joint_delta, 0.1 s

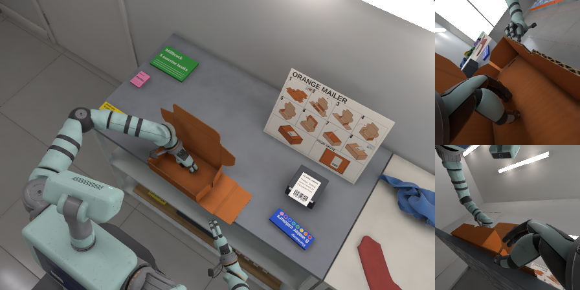R joints 26 75 -63 105 22 78 -14, 407 -217 821, 53 82 -22, 12 19 97, 30, tips 12 18 105, 18 60 106, 3 60 106. L joints 95 44 -85 89 121 -49 -20, 538 -2 835, 5 0 -100, -5 100 0, 27, tips 12 -19 104, 17 -59 104, 4 -59 105. Torso joints 164. Base. Camera 16 -489 2300, 40 27 -87, 57 -82 1

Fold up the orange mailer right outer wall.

R491391504378429588476499i500501500 L489496499494497505490485t501495500i500503500m500500500 B500500500
